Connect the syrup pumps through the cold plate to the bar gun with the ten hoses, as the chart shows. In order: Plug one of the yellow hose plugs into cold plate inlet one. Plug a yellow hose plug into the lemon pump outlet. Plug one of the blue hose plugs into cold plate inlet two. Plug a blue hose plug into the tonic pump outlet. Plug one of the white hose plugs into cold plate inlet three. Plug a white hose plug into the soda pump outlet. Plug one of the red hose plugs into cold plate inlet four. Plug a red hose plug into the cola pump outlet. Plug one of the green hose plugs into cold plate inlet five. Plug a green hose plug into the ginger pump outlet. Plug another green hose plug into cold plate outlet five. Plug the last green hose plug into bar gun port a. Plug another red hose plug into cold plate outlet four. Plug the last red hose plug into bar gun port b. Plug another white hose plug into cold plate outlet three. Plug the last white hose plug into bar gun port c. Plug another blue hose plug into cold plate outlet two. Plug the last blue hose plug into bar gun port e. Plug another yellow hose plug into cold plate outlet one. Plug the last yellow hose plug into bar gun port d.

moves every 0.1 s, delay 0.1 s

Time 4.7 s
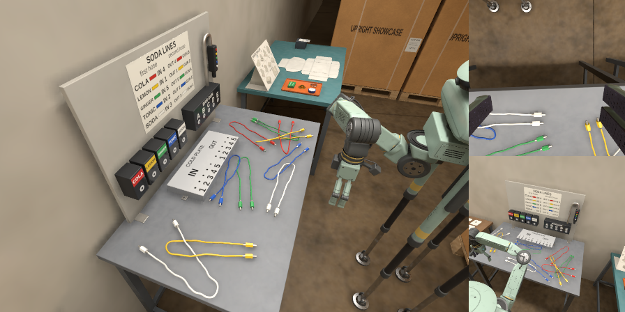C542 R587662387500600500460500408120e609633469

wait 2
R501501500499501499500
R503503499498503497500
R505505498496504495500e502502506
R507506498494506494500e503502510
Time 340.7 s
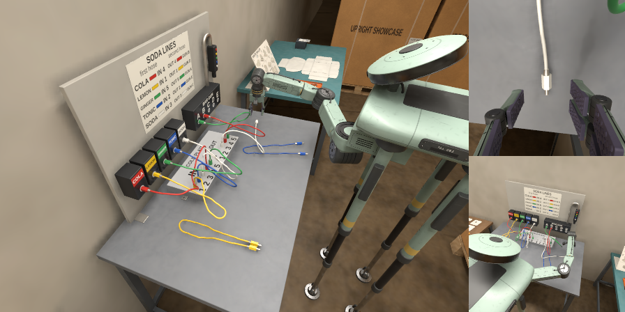C542 R534707582503599515402500520057e616664543

hold
hold
hold
hold
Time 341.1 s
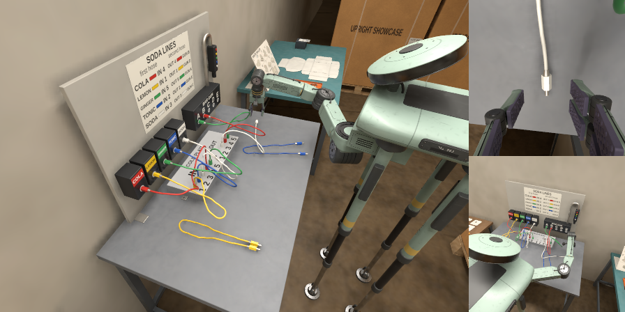C542 R534707582503599516402500520057e616664543

hold
hold
R500506500500500500476
R500513500500499500500
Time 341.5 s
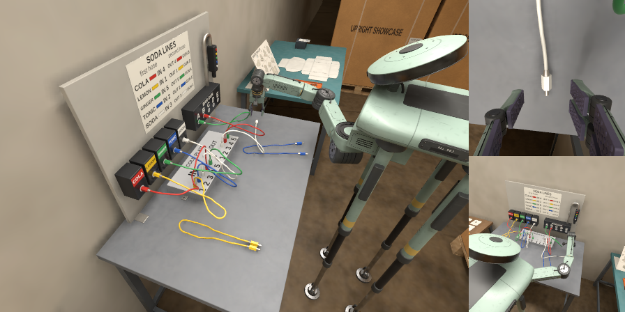C542 R534707582503599516402500520056e616665543

R500521501e503508501
R500526501500499500500e503509501
R501525501500499500500
R501522500
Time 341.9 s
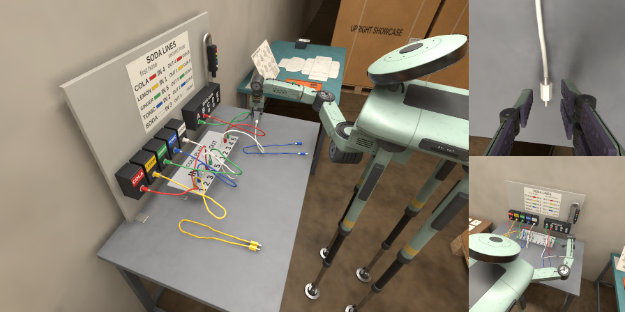C542 R534717582503599516402500519033e617669543

R500516500
R500512500
R500508500
R500506500
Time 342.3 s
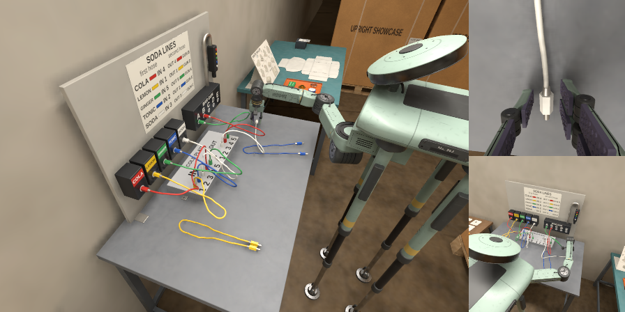C542 R534722582503599516402500518033e618671544

R500504500
hold
hold
R500500500500499500467
hold
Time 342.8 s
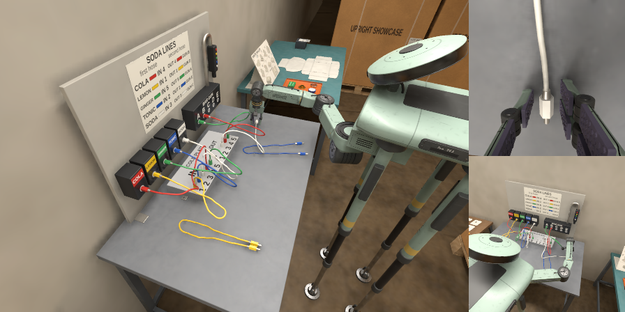C542 R534724582503599516402500518033e618673544

hold
hold
hold
hold
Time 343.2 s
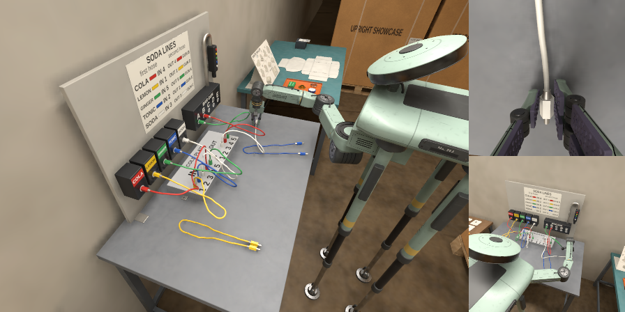C542 R534724582503599516402500518017e618673544

hold
hold
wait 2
R501494500
R504487498
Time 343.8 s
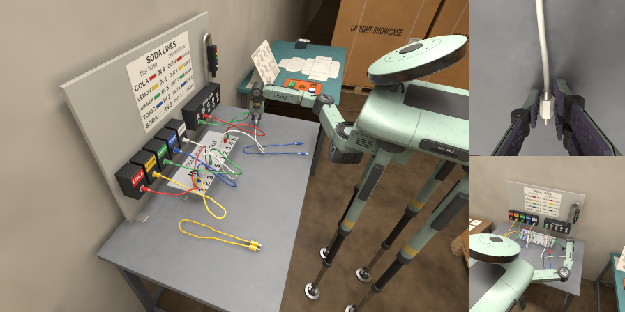C542 R534724582503599516402500518017e618673544

R512476494e512486499
R521469490
R532465483
R541466477e544476492
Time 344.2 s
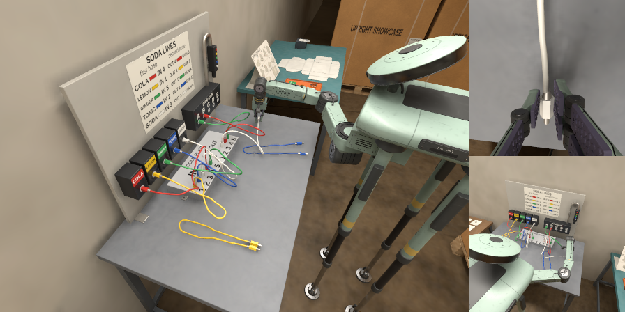C542 R541713579502599517402499518017e627667543

R548468472498495499500e552470487
R549469469497490499500e550474484
R541464468497485499500e544469480
R528456469497482499500e531468481
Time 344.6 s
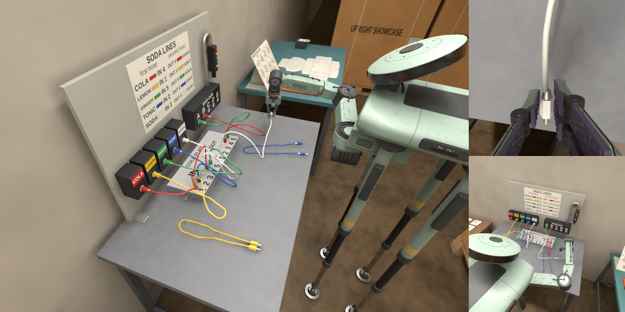C542 R558701569501599516401499511017e643658539

R512446471498480499500e512469486
R498443473498480499500
R487444472498480499500
R479449467498480499500
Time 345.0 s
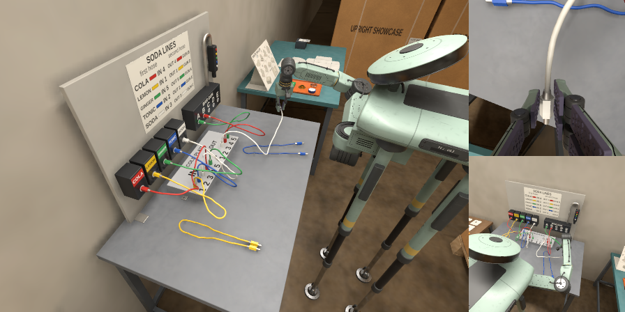C542 R564680557498599514401500484017e651646532

R471464461499480500500e473481501
R463479456499480500500e469485503
R453492464499481500500e459491506
R442498476499480500500e448496508
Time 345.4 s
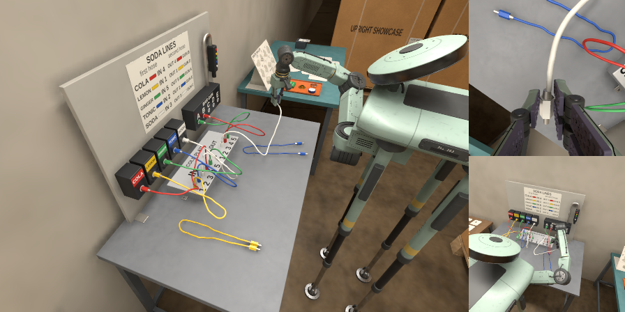C542 R553664541495599512410500457017e640638533

R438501491500480501500e444500507
R435500500500480502500e442502504
R435500506500481502500e442503500
R433500508501480502500e440504495
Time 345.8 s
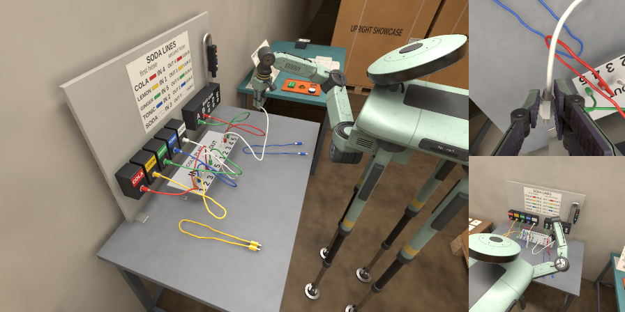C542 R525664536492599508428500430017e610637535

R434501508502480502500e441503490
R436503508502481502500
R440511509502481503500
R445521510502482503500
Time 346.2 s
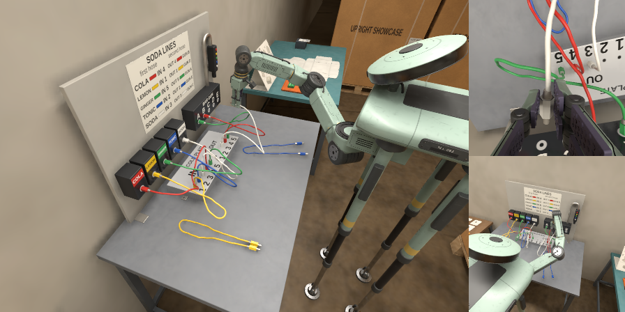C542 R501664538489599506448499415017e591639531

R457529511502488502500
R469530511e477513493
R480524509501498501500
R489514506
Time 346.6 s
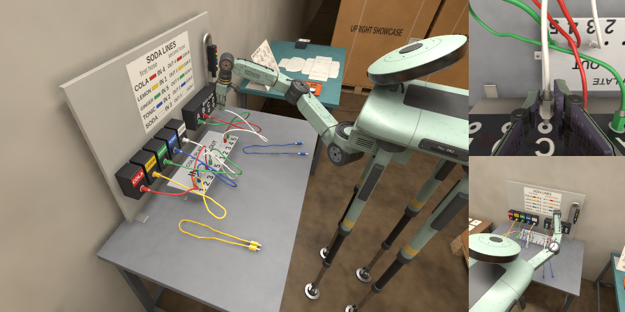C542 R482674542486599505464500407017e575645527

R496507504
hold
hold
hold
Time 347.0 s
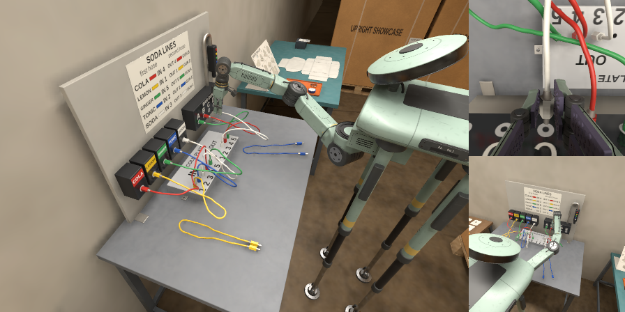C542 R480678543485599506465500406017e573647526

hold
hold
hold
hold
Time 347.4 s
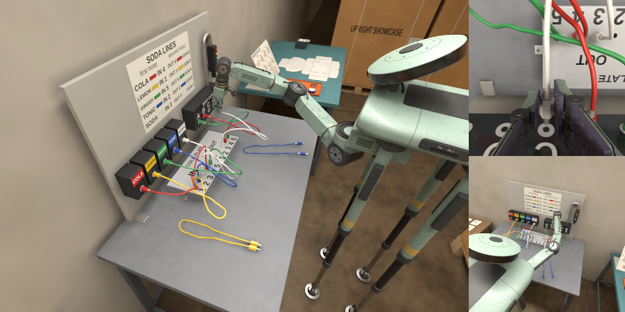C542 R480678543485599506465500406017e573647526

hold
hold
hold
hold
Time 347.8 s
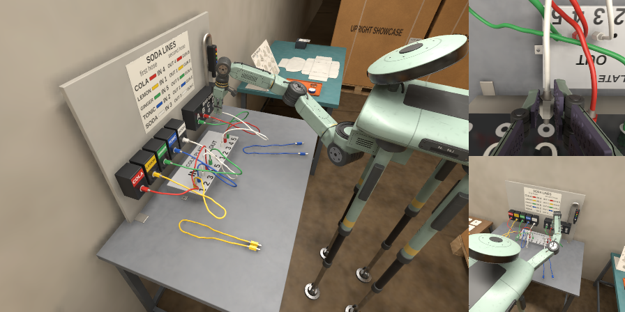C542 R480678543485599506465500406017e573647526

hold
R495501502
R492502504500499499500
R492502503
R494500502
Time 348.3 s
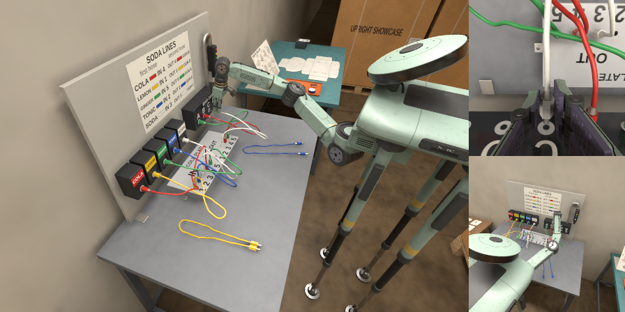C542 R478678544486599505465500406017e571647525

R495499502
R495499502
R495500502
R493501503
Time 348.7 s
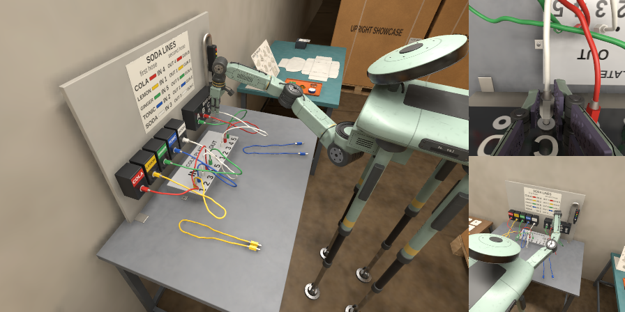C542 R475678545486599505466500406017e567647522

R492501503501500501500
R491502504501500503500
R490501504501500503500
R489501505501500504500
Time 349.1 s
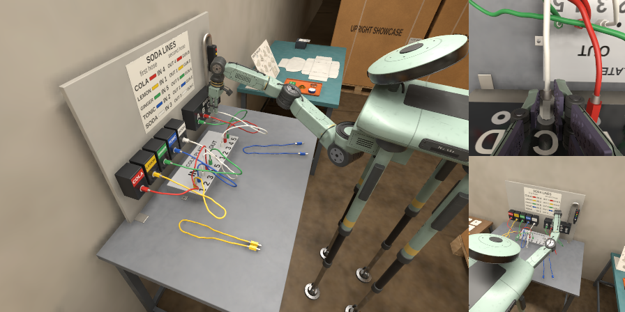C542 R474679546486599505466500406017e564647520

R490502504502500504500
hold
R497502502500501500500
R500501500499501498500
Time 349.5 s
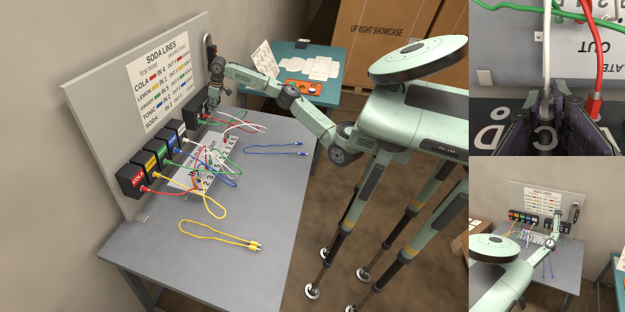C542 R473678546484599506467500406015e564648520

R501501500
hold
hold
hold
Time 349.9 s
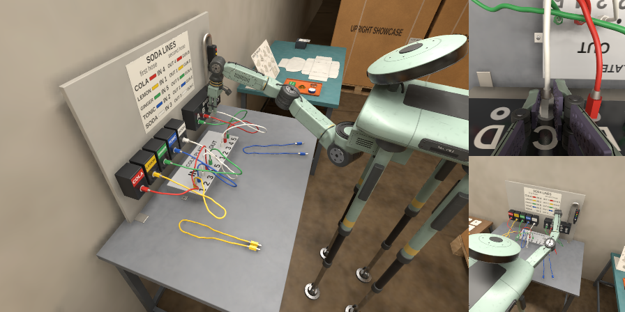C542 R473678546485599505466500406015e564647520

hold
R500501500500500499512
hold
hold
hold
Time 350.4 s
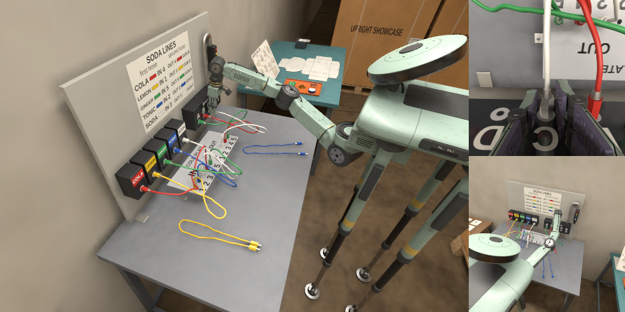C542 R473679546486599505466500406028e563647519

R501499500
R501495500
R503488499500500500505
R510478496
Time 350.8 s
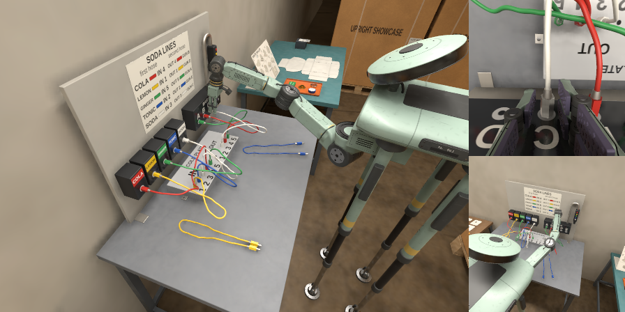C542 R473676546486599505466500406028e563646519

R520471493e519483507
R535472487e538483519
R547478482e551487526
R555486479e558494528
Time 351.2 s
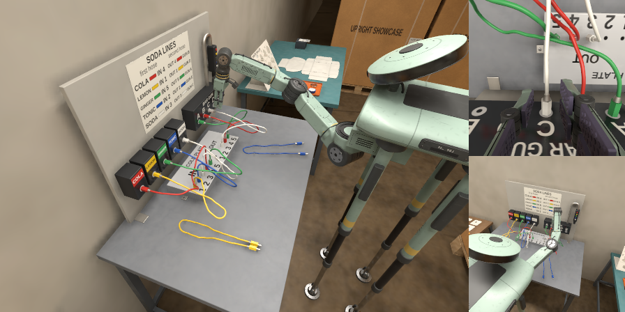C542 R484666542486599506466501406033e572641523

R558491477499499499500e557496523
R557493478499494498500e553499518
R553494479500488497500e544501513
R545495482501477496500e534503509
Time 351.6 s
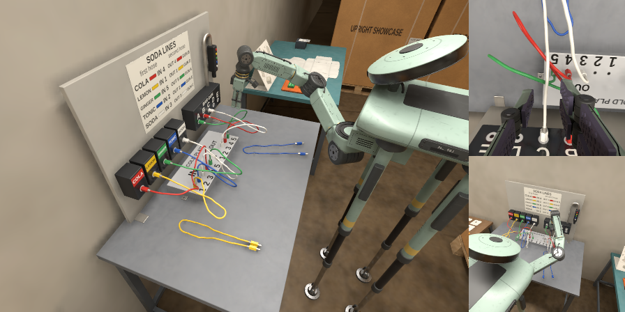C542 R510662532486599506474502403033e600639534

R539497485502467494500e524506507
R536498486502461494500e522504505
R536499486502460494500e526498502
R537502487502460494500e528495500
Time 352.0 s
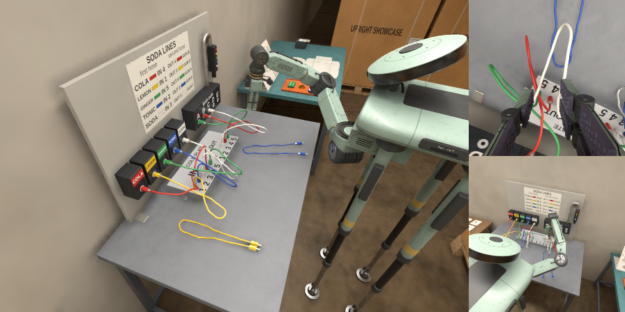C542 R523661526490599505518506402033e608640536

R536505488502461494500e529495499
R534509489501461494500e528500500
R534512489500461494500e528502500
R533515489499461495500e530501498
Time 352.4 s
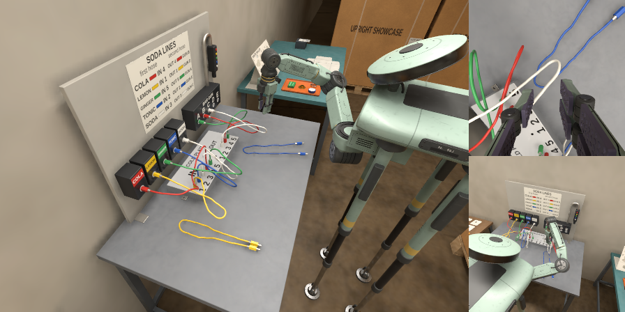C542 R538663521495600504568506427033e621639536

R532518490499461495500e529503498
R532520492499461495500e528505498
R530521493499461495500e527505497
R530522492498461495500e526507497
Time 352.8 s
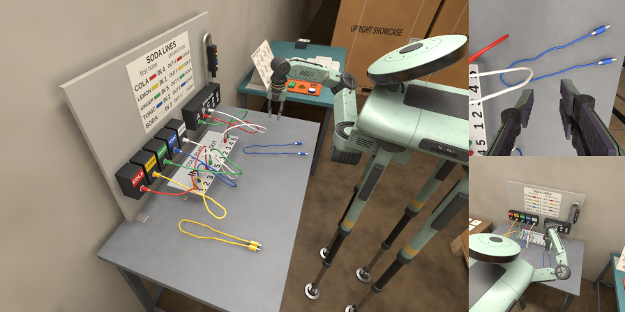C542 R554672517501600502599500483033e636641535

R530522492497462496523e527508496
R531522492497461496500e527508495
R531522492497461496500e527506493
R530521492496461496500e527504491
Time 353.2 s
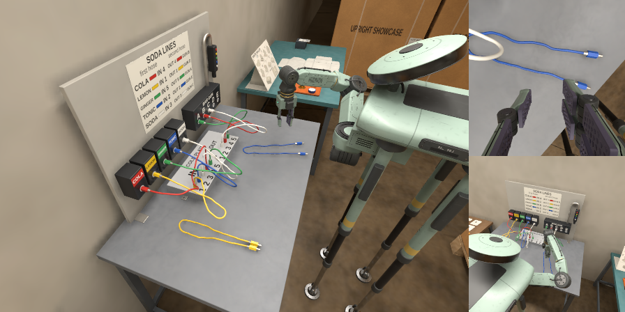C542 R567682514506600501592494538046e648644533

R529521492496461496500e527504491
R530522492495461496500e527504489
R529523493495461497500e526507489
R528525493494461497500e525508489
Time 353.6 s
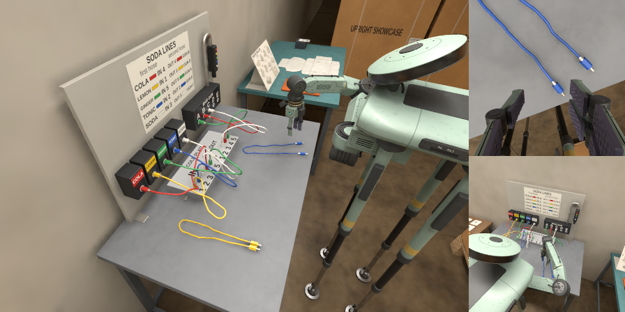C542 R579691511511599499557494582056e659647529

R525526494494463497500e520513493
R521530495495471497500e515521498
R515531496497480498500
R508525497498489499500
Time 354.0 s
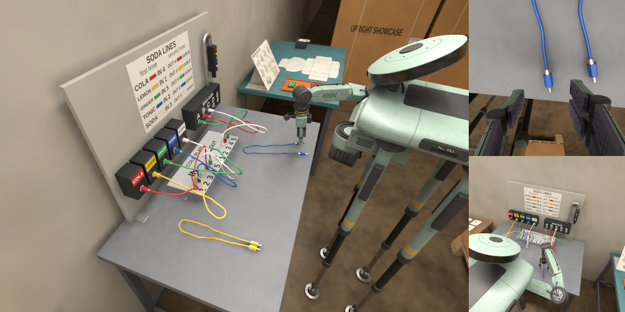C542 R587702509515599498520499598056e665652527

R503515499
R501507500
R500502500
hold
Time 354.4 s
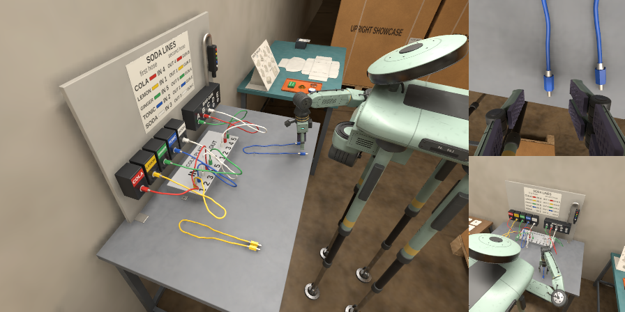C542 R589708508515599498514500599056e667658528

hold
hold
R500506501500500500477
R500513501500499500500
R501521501500497500500e503508500
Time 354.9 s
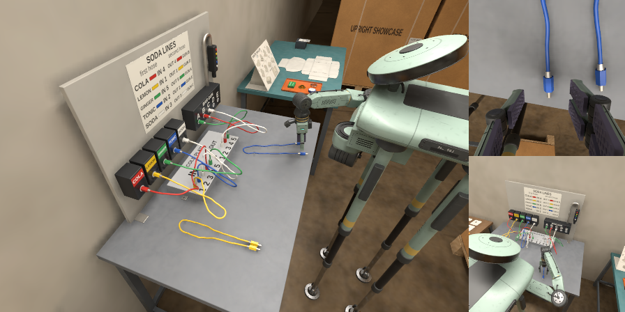C542 R589709508515599498514500599054e667659528

R501525501500497500500
R501524501500498500500
R500521501
R500516501501499501500
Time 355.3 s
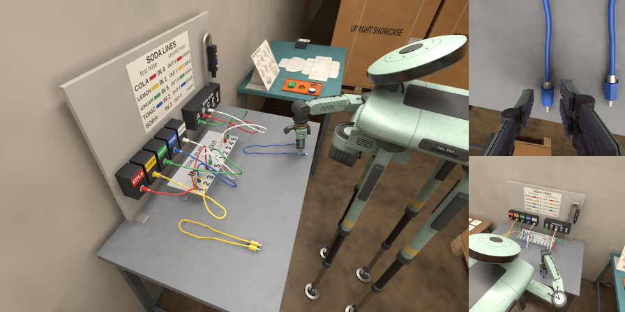C542 R589719509516599498510500599033e668663528

R500512500
R500508500
R500506500
hold
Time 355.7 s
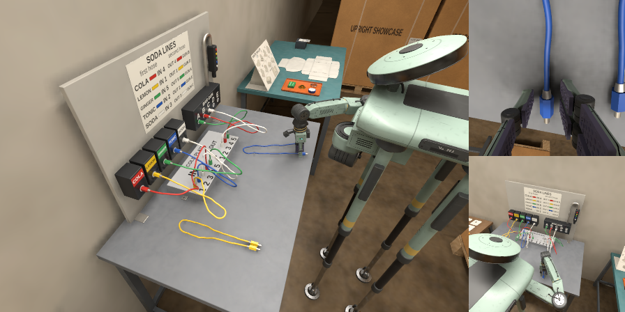C542 R589724509515599499510500600032e668667529

hold
hold
R500501500500500499468
hold
R500501500499500500500
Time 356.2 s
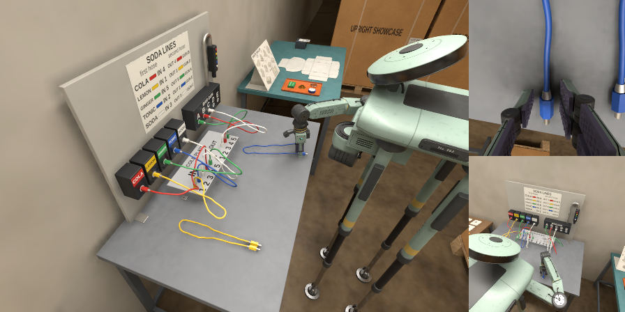C542 R589724509515599499510499600032e668667529

hold
hold
hold
R500501500
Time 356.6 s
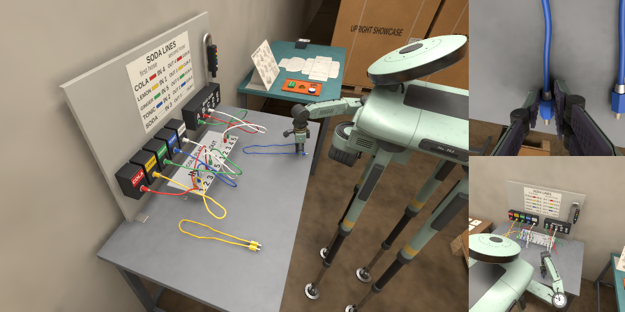C542 R589724509515599499510500600017e668667529

hold
hold
hold
R500496500
R500488500
